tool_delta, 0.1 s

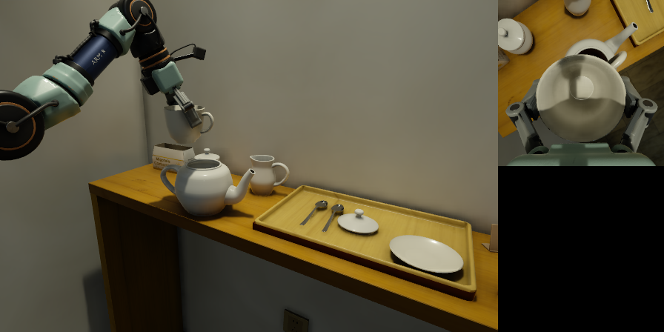R -136 123 712, 39 89 22, 48 0 -88, 89. Base. Camera 1234, 1 31 95, 100 -2 0

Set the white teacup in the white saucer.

R509534511497500504490
